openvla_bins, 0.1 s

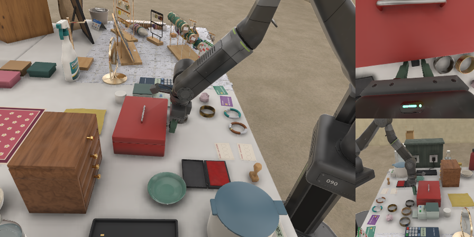R -19 25 889, -20 71 68, 2 -69 72, 34. Camera 1347, 8 -80 -59

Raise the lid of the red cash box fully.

131 124 126 114 133 138 78
